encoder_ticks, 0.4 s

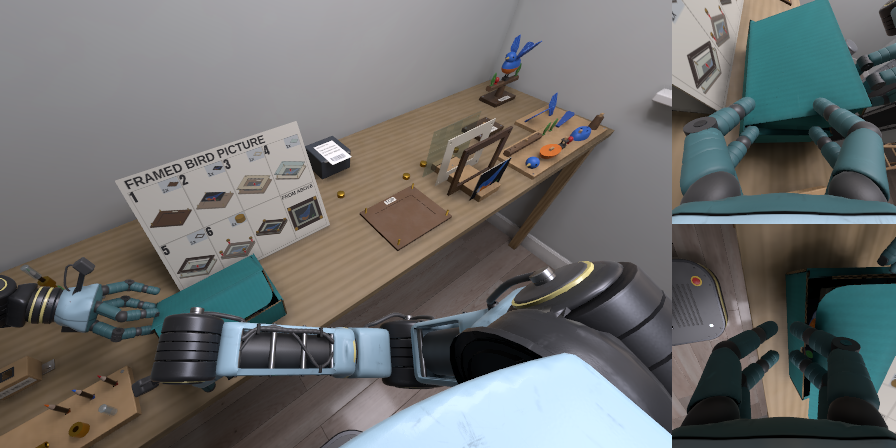R joints 19 2 -57 110 2 -105 59, 377 40 106, 34 6 -94, 94 -3 34, 12, tips 19 -14 132, 19 14 130, -19 14 131, -19 -14 131. L joints 61 21 -66 34 120 -89 9, 530 113 115, -29 -79 -55, -92 6 39, 60, tips 19 38 131, 19 -38 131, -19 -38 131, -19 38 131. Torso joints 761. Base. Head -34 49. Camera 112 -44 659, 55 -37 -75, -56 -83 0
2259,2069,1403,3301,2070,851,2716,12,19,-14,132,19,14,130,-19,14,131,-19,-14,131,2737,2292,1299,2433,3413,1032,2152,60,19,38,131,19,-38,131,-19,-38,131,-19,38,131,761,0,0,2048,1657,2603

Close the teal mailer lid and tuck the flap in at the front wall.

2285,2085,1353,3226,1987,949,2728,12,19,-14,132,19,14,132,-19,20,133,-19,-14,131,2738,2274,1294,2399,3408,1025,2137,62,18,40,132,19,-38,131,-19,-64,129,-19,38,131,761,0,0,2048,1657,2603
